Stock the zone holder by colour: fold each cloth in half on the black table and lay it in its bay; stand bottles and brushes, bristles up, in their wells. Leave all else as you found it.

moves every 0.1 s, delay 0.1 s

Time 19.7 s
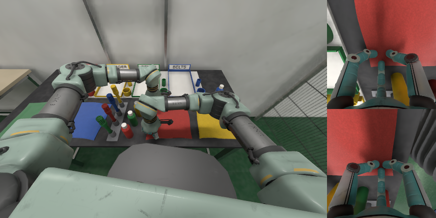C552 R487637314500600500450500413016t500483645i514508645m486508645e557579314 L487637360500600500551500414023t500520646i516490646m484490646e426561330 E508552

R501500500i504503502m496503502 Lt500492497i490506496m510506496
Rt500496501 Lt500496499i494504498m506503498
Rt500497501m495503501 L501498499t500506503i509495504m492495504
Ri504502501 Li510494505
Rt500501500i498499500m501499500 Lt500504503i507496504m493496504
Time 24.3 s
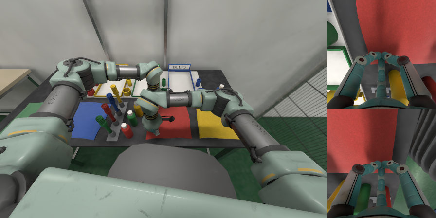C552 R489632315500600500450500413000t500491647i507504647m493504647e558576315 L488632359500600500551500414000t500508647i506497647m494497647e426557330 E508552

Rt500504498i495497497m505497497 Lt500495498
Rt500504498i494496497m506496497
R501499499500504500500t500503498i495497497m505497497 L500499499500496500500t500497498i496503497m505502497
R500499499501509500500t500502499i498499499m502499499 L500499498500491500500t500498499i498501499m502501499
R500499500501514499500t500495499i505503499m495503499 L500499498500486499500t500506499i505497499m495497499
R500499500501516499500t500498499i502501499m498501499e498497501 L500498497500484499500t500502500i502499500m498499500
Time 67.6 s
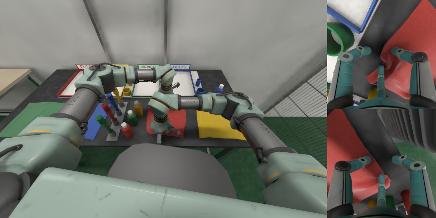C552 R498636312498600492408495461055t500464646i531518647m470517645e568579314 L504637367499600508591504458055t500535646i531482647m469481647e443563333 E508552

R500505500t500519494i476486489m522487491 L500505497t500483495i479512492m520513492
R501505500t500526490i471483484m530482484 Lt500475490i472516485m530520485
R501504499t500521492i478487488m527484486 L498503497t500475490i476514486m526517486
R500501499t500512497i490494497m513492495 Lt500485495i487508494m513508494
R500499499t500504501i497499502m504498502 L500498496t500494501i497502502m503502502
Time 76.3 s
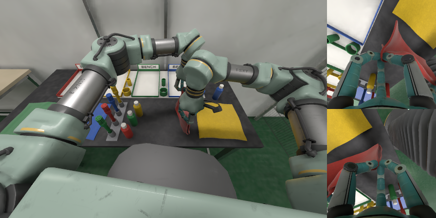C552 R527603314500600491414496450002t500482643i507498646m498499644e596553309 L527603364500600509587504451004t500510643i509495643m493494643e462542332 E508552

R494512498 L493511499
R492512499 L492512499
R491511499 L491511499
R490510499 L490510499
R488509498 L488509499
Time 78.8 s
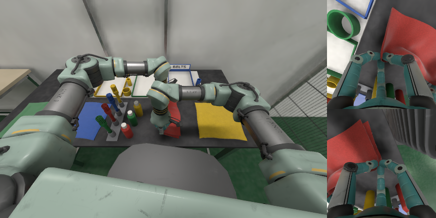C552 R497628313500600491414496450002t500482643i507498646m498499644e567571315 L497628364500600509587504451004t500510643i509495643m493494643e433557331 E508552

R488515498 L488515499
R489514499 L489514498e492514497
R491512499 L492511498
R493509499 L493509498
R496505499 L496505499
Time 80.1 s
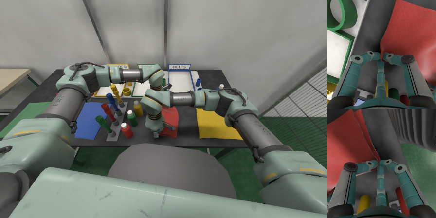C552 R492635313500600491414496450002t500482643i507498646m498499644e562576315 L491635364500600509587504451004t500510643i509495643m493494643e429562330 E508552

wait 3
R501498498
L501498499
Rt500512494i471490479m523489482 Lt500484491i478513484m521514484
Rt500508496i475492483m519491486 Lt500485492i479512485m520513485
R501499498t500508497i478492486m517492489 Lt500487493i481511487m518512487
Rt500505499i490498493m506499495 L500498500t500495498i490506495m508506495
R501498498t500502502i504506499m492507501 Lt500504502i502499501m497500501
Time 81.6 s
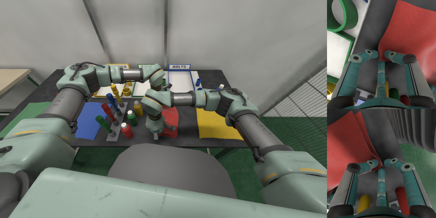C552 R492635313500600491414496450020t500483647i516509646m484509646e562576315 L492635364500600509587504451020t500518647i515491647m484491647e429562330 E508552

R501499498i502501500m499501500 Lt500506501m499499500
hold
Rt500495500i503502500m497501500 L501498500t500506500i503498500m497499500
R501498498t500496500
Rt500494500i505503500m495503500 Lt500507500i505497500m495497500
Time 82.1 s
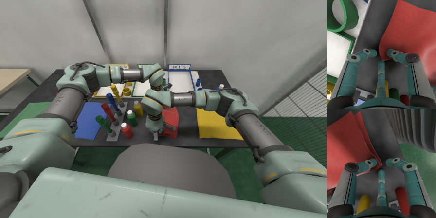C552 R492635313500600491414496450029t500477647i519511647m481511647e562576315 L492635364500600509587504451031t500526647i519489647m481489647e429561330 E508552

R500497498t500495500i504502500 L500498500t500505500
R500496498i504502500m496502500 L500496500t500505500i503498500m496498500
R501494498 L501494500
R501491498t500499500i502501500m498501500 L501491500i502499500m498499500
R501488498t500499500e501497501 L501488500t500499500
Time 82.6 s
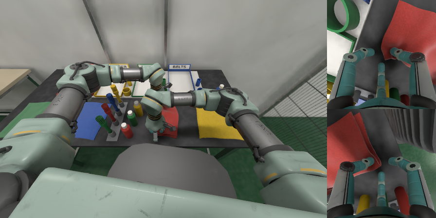C552 R492634312500600491414496450040t500472646i524514647m476514647e562575315 L492634365500600509587504451043t500532647i524486647m476486647e429561330 E508552

R501486498t500498500i502501500m498501500 L501486500i502499500m498499500
R501487497 L501486499t500498500
R501489498 L501489499
R501493498
L501496499
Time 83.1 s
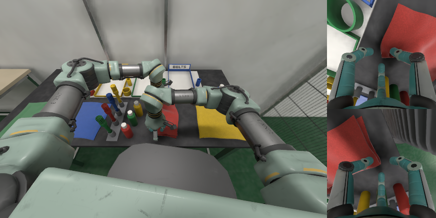C552 R492629312500600492414496450045t500470647i526515647m474515647e562573315 L492629365500600509587504451045t500531647i526485647m474485647e429558331 E508552

hold
hold
R500502499 L500501499
R500504499500500499500 L500504499
R499508500 L499507499500500499500
R498509500501500498500 L499509499
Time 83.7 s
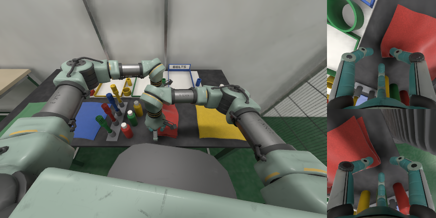C552 R492630312500600491414496450045t500470647i526515647m474515647e562573315 L492630365500600509587504451045t500531647i526485647m474485647e429558330 E508552

R498511500 L499510499500500498500
R498511500501500498500 L499511499
R498511500 L499511499499500498500
R498510500 L499510499
R499509500501500499500 L500509499
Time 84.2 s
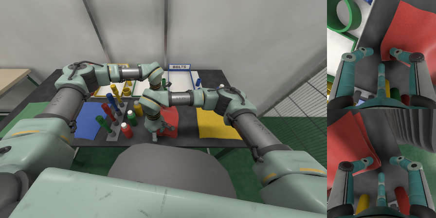C552 R491634312503600492414498450045t500470647i526515647m474515647e560575315 L492634365503600508587502450045t500531647i526485647m474485647e428562330 E508552

R499507500501500498500i499499500m501500500 L500507499500500499500t500499499i498501499m501500499
R501505500t500505499i494496498m507496498 L501505498t500496499i494504498m506503498
Rt500503500i497498500m503498500 L502503498t500497500i497502500m503502500
R502503501t500504500i498499500m503499500 L502502498t500496499i494504498m506503498
R502502501499499501500t500505499i494496498m506497498 L502502498500500500500t500488496i486508493m514508494
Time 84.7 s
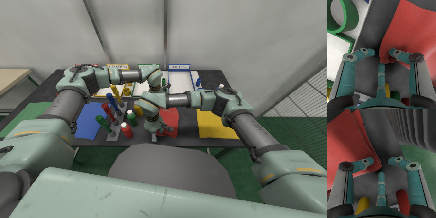C552 R491636313505600493413501450038t500472646i523513646m478513646e558575315 L492637366504600508587500450037t500527646i522487646m477487646e428564330 E508552

R503502501t500498501i498499500m502499500 L502502498t500497501i499501501m502501501
R503502501t500505499i492496497m508495497 L502501498t500504502i501499503m500500503
R503502501t500500501i500500501m500500501 L502501498t500497499i496503499m504503499
R503502501t500505501i498499501m502499501 L503501497t500486494i479512488m520512488
R503502501t500501502m500500502 L504501497t500478489i471517479m528517479
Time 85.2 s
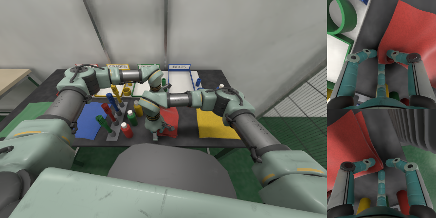C552 R492637314505600493414501450027t500476645i518510645m483510645e560575315 L493637365505600508587500450020t500521644i514492644m486492644e428564330 E508552

R503502502t500505502i497499501m502498501 L503500497t500481491i478512485m521512485
R503503501t500500501i497498499m503498499 L503500497t500484492
R503503501t500510496i485491492m515491492 L503499497t500485493m516510489
R502503501t500519490i474485483m526485483 L503500497t500485492i482510487
R502502501t500522488i473484480m527484480 L504500497t500484492m517511488
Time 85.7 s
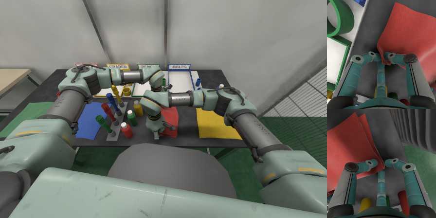C552 R494637315505600493414501450010t500483644i510505643m490505643e561575315 L494637364504600508587500450002t500513642i505497640m495495640e429564330 E508552

R502501500i479489484m522488483 L504500497i481511486m518512487
R503501500t500516491i479491485 L505499496
R504501500m523490484 L505500496t500484491m518513486
R504501501 L505500496i480512485
R505501501 L504500497t500483490m519513485
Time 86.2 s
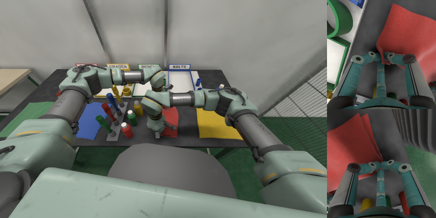C552 R495637315504600493414500449002t500489642i507501641m491503642e562575315 L495637364504600508587500451002t500512643i506496641m495495641e430564330 E508552

R505501501i479490485m524489483 L504500497
R505501501 L504500497
hold
hold
hold
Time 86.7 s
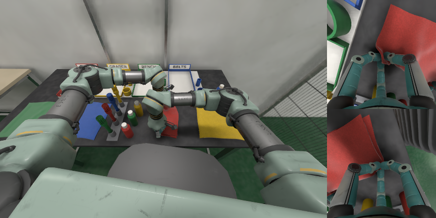C552 R495637315504600492414500449002t500490642i506502641m491503642e563575315 L496637363504600508587500451002t500512643i506496641m495495641e431564330 E508552

hold
R503499500 L502499498
R503496500 L502496498
R503493499 L502494498
R502491499i479490484 L502491499
R501489498t500515491 L502490499
R501488498 L501489499
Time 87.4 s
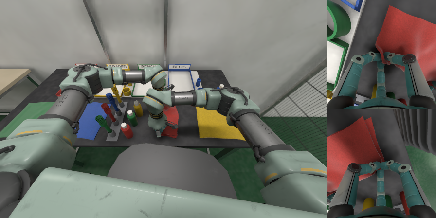C552 R496635315504600492414500449001t500490642i506501641m491502642e563574315 L496636363504600508587500450002t500513643i506497641m495495641e430563330 E508552

R500489498m525489482 L501490499i479512484
R501491498 L500492499
hold
hold
L501498499
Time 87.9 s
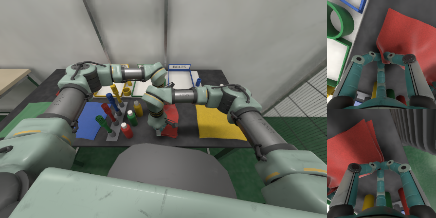C552 R496632315504600492414500449001t500490642i506501641m491502643e563572315 L496633363504600508587500450001t500513643i506497642m495496641e430561330 E508552

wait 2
R503495499501500500500 L503494499
R506491499 L506490499
R509487499502500501500 L508486499501500501500
R511484499 L510483499
R512482499502500502500 L511481499
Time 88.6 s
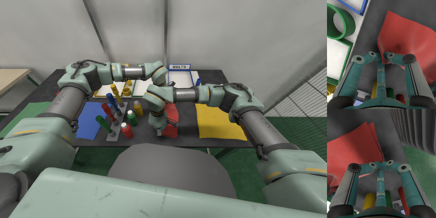C552 R497629315504600494414500449001t500490642i506501641m491502643e566570316 L498630363504600508587501450001t500513643i506497642m495496641e432559331 E508552

R512480499 L511479498501500501500
R512478499502500501500 L511477499
R512477499502500501500 L510476499
R511475499502500501500 L510475499
R510475499502500501500 L509473499501500501500
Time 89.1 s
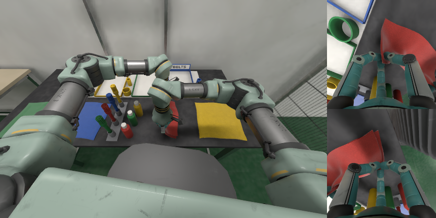C552 R502622315502600496414500449001t500490642i506501641m491502643e571565316 L502622363503600509587502450001t500513643i506497642m495496641e435553332 E508552

R509474499502500501500 L508473499
R508474500502500501500 L507473500
R506474500502500501500 L506474500t500482490
R504475500502500501500 L504473500501500500500
R502474501503500502500 L502474501503500500500
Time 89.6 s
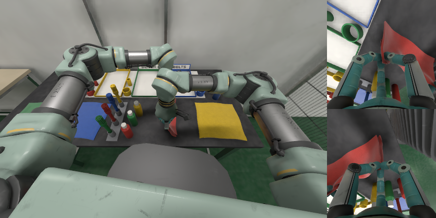C552 R505612316500600499414500449001t500490642i506501641m491502643e574558316 L505612363502599510587503450002t500513644i506497642m495496641e438546332 E508552

R501474503504500502500 L500473503504500500500t500481489m520513484e500487499
R500472506505500503500 L499473506505500500500e500488499
R500472509505500503500 L499471510506500500500
R499471513505500503500 L498470513507500499500
R498470517505500504500 L498470516507500499500
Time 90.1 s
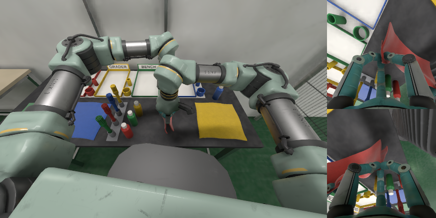C552 R505601318497600505414500449001t500490642i506501641m491502643e576551316 L505602366502599516587506451001t500513644i506497642m495496642e437540332 E508552

R498469520506500504500 L497469519506500499500
R497469522506500504500 L497470521506500499500
R497470523506500503500 L497470523506500499500
R497471525506500503500 L496471524507500500500
R496472525506500503500 L496471525507500500500
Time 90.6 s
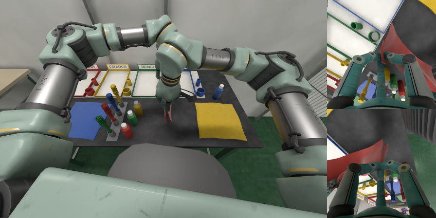C552 R504591326492599511414499449001t500490642i506501641m491502643e577545315 L504591374504597523587508451001t500513644i506497642m495496642e437535331 E508552

R496473526506500504500 L495472525507500500500
R496474525506500504500 L495474525506500499500
R496476525505500503500 L494476525506499499500
R495478525505500503500 L494478525507499499500
R493479526506500503500 L493479526507500499500i478513483
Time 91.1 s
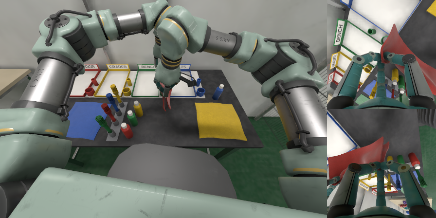C552 R502580338488597519414499449001t500490642i506501641m491502643e576537315 L501580386504595532587512453002t500513644i506497642m495496642e439528330 E508552

R491480527506500504500 L491481527508500499500
R489480529506500504500 L489481529507500499500
R487481531506500504500 L487481531508500499500
R486482533506500503500t500515491e482498503 L485480533507500499500
R485482534506500503500 L484481534508500499500
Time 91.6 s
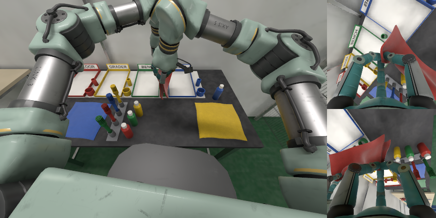C552 R498572350483595526414499449001t500490642i505501641m491502643e572534315 L497572398506591541587516454001t500513644i506497642m495496642e440527329 E508552

R484482535506500503500 L483482534507500499500
R484483534506501504500i479490484 L483483533508500499500
R484484533506501504500 L483484532507500499500i478513482
R484485531506500504500m526488481 L483485531508500499500
R485486530506500503500 L484487530508500499500
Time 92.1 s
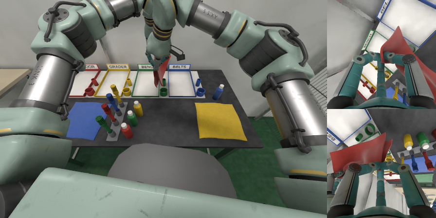C552 R491566365479592533414498449001t500490642i505501641m490502643e563532316 L491566412507586550588519455001t500513644i506497643m495496642e442527329 E508552

R486488527506500503500t500516491 L485488527508500500500
R487489525506500503500 L487489524508500500500
R489491521506500504500 L489491519507500499500
R492493516506500504500t500516490 L491493515507500499500
R495495510m527488480 L494496509
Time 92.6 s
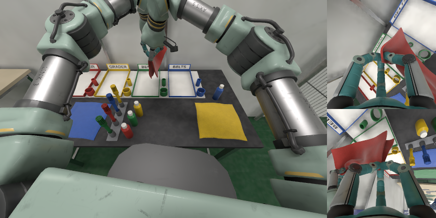C552 R485562375475589539414498449001t500490643i505501641m490502644e557532316 L485562423508581557588522457001t500513644i506497643m495496642e444528329 E508552

R498497504
L499498500
Ri479490483 L500498498501500500500
L501498497
hold
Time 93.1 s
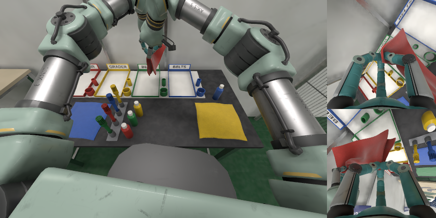C552 R484561378473587542414498449001t500490643i505501641m490502644e555533316 L483561426508579561588523458001t500513644i506497643m495496642e443528330 E508552

hold
hold
hold
hold
L501499496
hold
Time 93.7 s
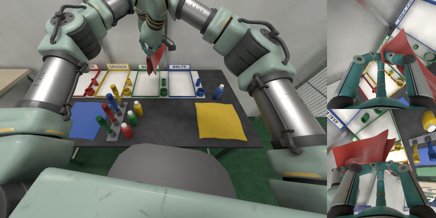C552 R484561378473586542414498449001t500490643i505501641m490502644e555533316 L484561426508579561588523458001t500513644i506497643m495496642e443528330 E508552

hold
L501498497
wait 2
B500501500
B500506500
B499512500
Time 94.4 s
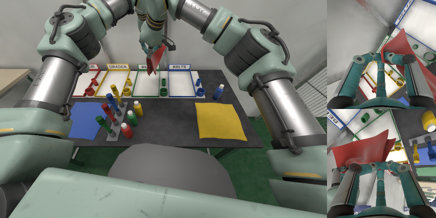C552 R484561378473586542414498449001t500490643i505501641m490502644e555533316 L484561426508579561588523458001t500513644i506497643m495496642e442528330 E508552

B499519500
B498526500
B498533500
B498538500
B498544500
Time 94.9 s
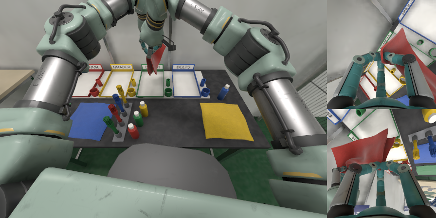C552 R484561378473586542414498449001t500490643i505501641m490502644e553533316 L483561426508579561588523458001t500513644i506497643m495496642e440528330 E508552

B497549500
B496553500
B496557501
B496561501
B496565500
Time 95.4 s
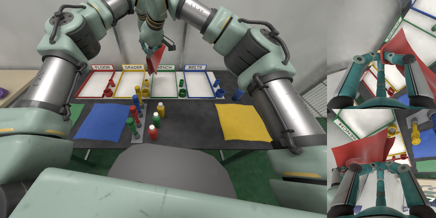C552 R484561378473586542414498449000t500490643i505501641m490502644e552533316 L484561426508579561588523458001t500513644i506497643m495496642e439528330 E508552

B496567500
B496569500
B496569501
B496570500
B496570500
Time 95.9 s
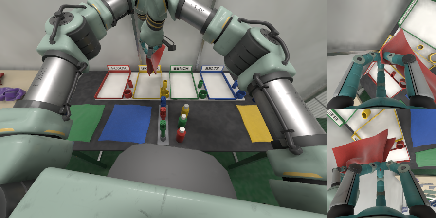C552 R484561378473587542414498449000t500490643i505501641m490502644e552533316 L484561426508579561588523458001t500513644i506497643m495496642e439528330 E508552

B496569500
B496567501
B496565501
B496562500
B496558500
